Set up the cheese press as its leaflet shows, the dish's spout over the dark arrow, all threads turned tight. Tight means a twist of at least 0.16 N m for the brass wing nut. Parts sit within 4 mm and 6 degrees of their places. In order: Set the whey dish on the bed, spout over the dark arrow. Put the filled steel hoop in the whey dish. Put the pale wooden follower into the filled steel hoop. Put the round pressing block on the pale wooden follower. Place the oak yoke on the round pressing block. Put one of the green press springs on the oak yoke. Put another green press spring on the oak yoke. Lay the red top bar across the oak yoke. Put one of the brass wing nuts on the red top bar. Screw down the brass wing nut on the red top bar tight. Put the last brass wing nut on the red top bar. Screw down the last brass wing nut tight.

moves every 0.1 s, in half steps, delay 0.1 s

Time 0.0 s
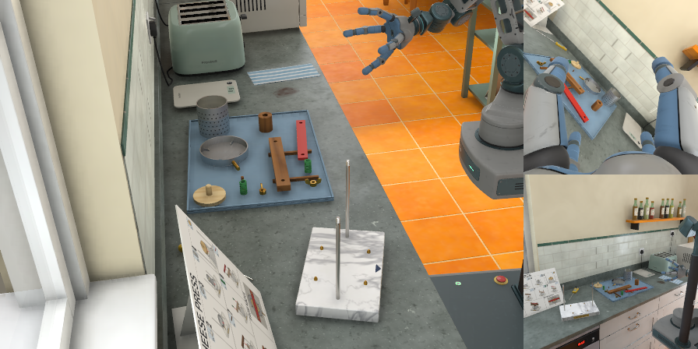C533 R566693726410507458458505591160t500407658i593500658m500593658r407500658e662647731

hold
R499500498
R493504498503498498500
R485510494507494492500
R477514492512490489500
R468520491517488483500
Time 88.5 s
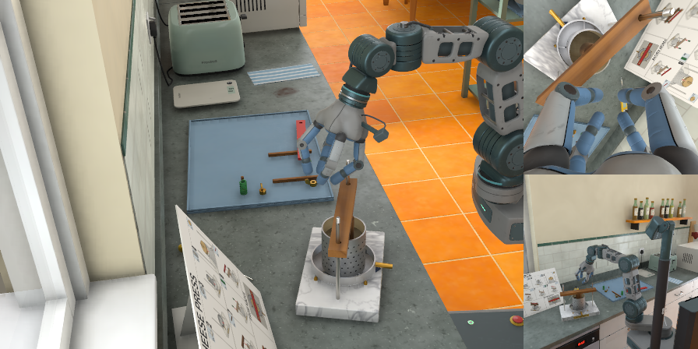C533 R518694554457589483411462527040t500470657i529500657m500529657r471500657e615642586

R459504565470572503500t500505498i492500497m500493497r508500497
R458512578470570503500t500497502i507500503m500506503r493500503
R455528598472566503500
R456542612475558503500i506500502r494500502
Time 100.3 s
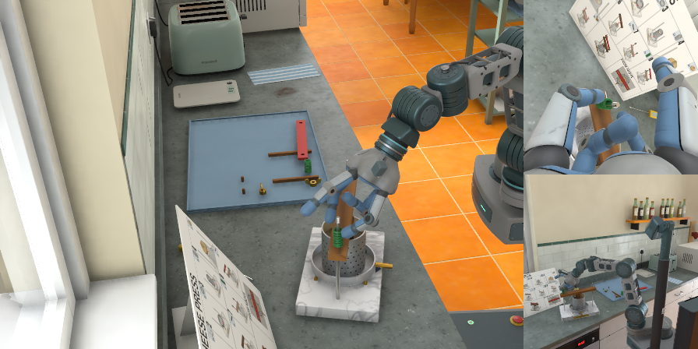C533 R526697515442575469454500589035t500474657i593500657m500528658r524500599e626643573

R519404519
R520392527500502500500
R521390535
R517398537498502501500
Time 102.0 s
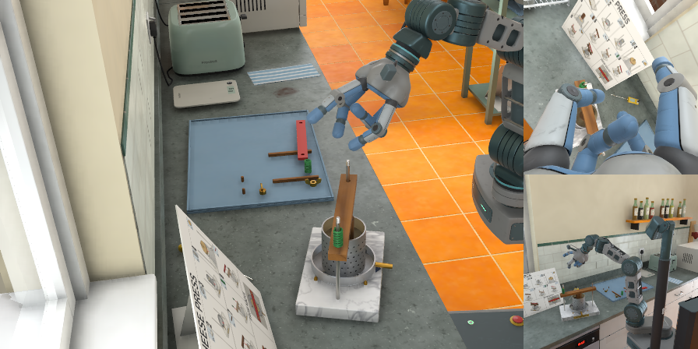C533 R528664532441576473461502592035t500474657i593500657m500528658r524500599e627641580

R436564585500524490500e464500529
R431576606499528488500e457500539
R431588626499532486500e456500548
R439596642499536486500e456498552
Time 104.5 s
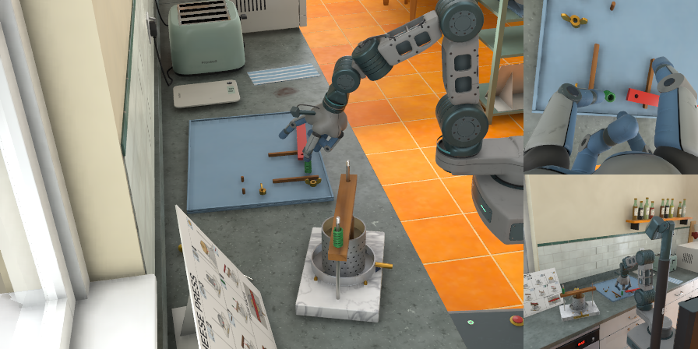C533 R520739645468593519550499586035t500474657i593500657m500528658r524500599e601641625

R492528506500500500500
R495516504
hold
hold
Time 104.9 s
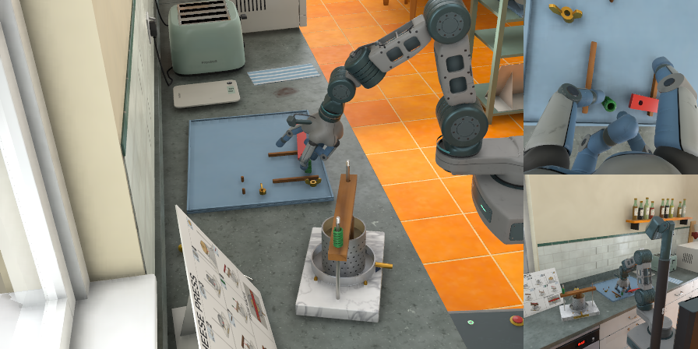C533 R519744646468593519551499586035t500474657i593500657m500528658r524500599e598642626

hold
Rt500508501m500493501
hold
Rt500507500m500493501
Rm500493500
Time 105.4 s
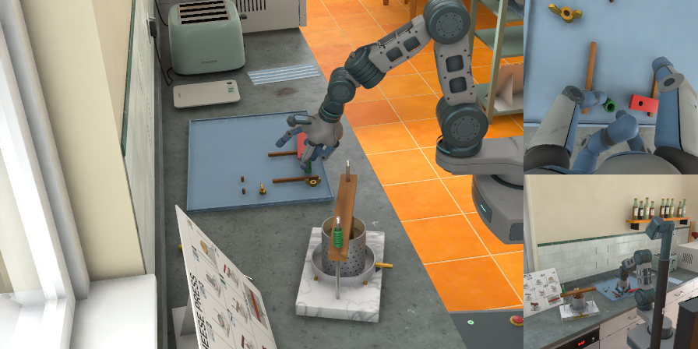C533 R519744646468593519551499586023t500480658i593500657m500523659r524500599e598642626

Rm500492500
Rm500491499
Rm500491498
Rt500502499m500489497
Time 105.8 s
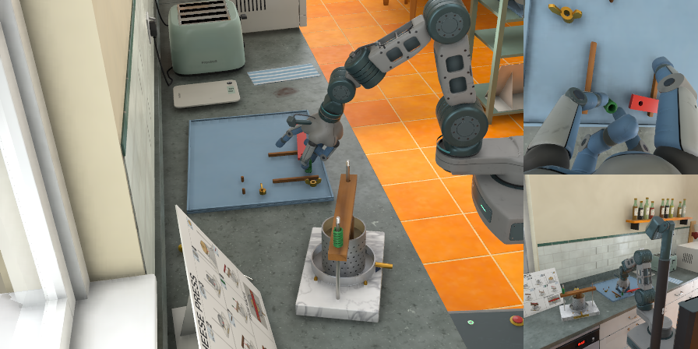C533 R519744646468593519551499586017t500481658i593500657m500517660r524500599e598642626

Rt500504498m500488495
Rt500506498m500486493
Rt500508497m500486493
Rt500510496
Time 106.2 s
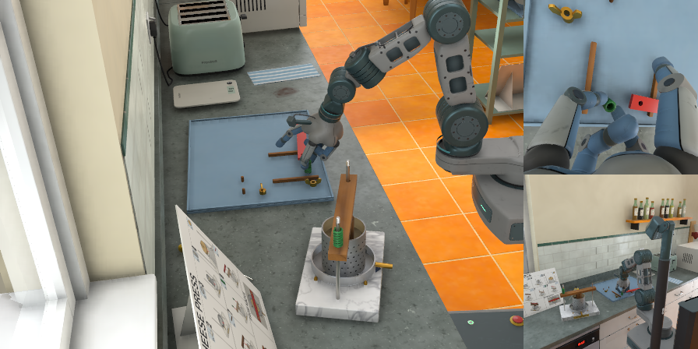C533 R519744646468593519551499586015t500480659i593500657m500513659r524500599e598642626

hold
R500484500
R500456497
R504424485500492500500
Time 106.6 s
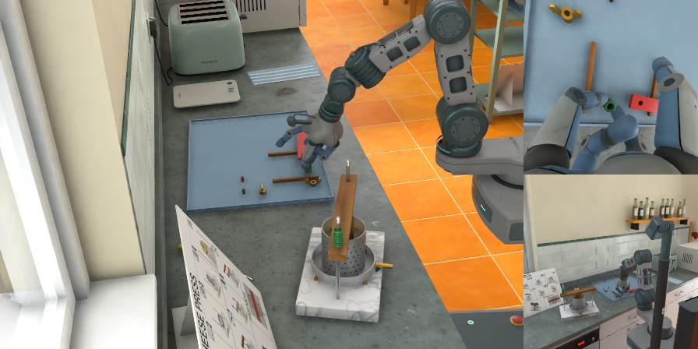C533 R519742646468593519551499586014t500480658i593500657m500514659r524500599e600641625

R511402462500480500500
R519394439500470500500
R525396419500464500500
R527402408500458497500
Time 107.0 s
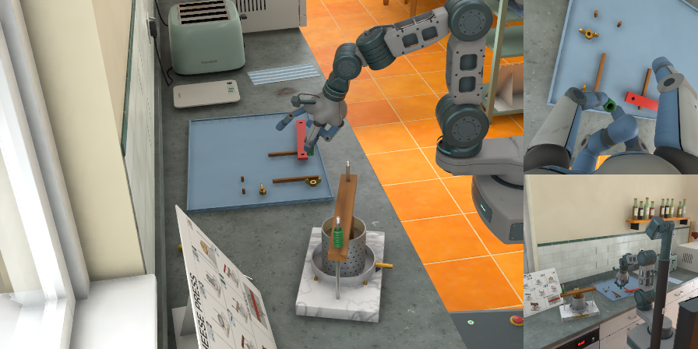C533 R522722637465592514536500593014t500480658i593500657m500514659r524500599e615640623

R527408403500458497500
R528412400499458498500
R530414396500458500500
R530416396500460500500
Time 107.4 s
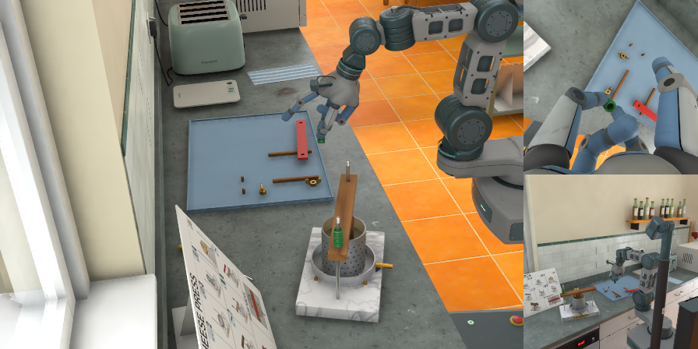C533 R528702616462593503507499600014t500480658i593500657m500514659r524500599e624642621

R531418395499462498500
R536422394499464498500
R542426392499466498500
R552434392500472500500
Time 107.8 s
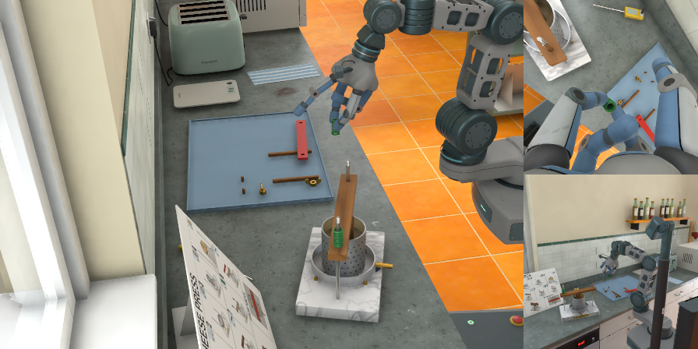C533 R535685594463593493480500598014t500480658i593500657m500514659r524500599e626642617

R563444394500480500500
R565468400500488500500
R553504411
R522532436
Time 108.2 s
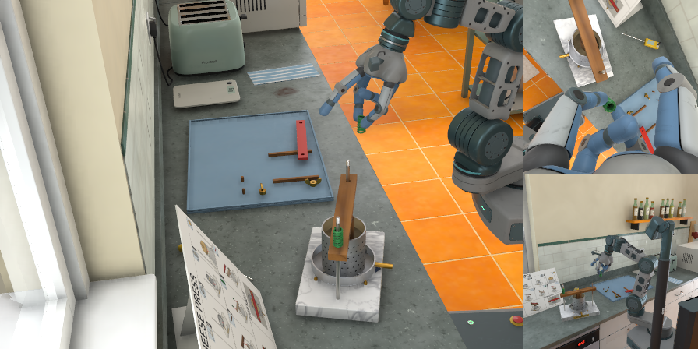C533 R546676575464592488468500595014t500480658i593500657m500514659r524500599e632642606

R488542464
R476532485
R485516496
hold
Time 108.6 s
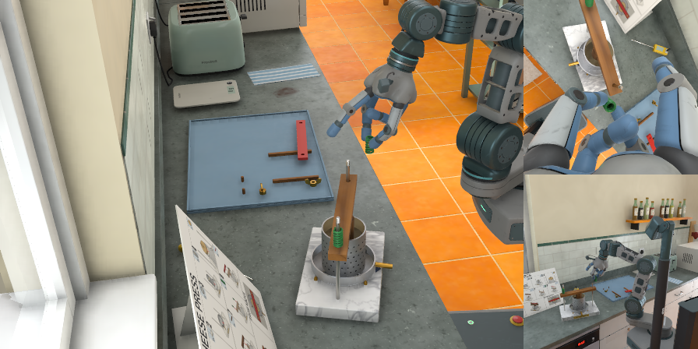C533 R546683565464593489468499595014t500480658i593500657m500514659r524500599e631642603

hold
hold
R484500502
R468502501500498500500
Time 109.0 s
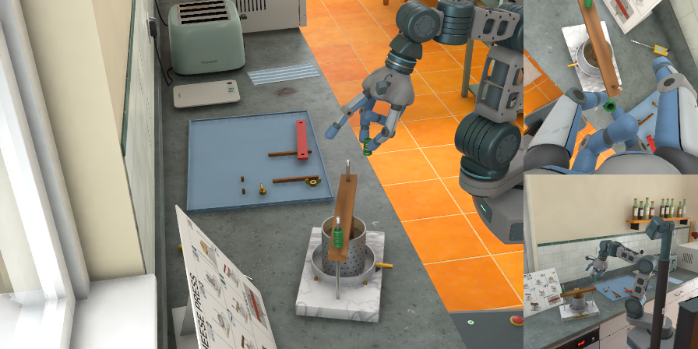C533 R546683565464593488468499595014t500480658i593500657m500514659r524500599e630641604

R454504502
R454506502500498500500
R467520499500498500500
R483536500500498500500
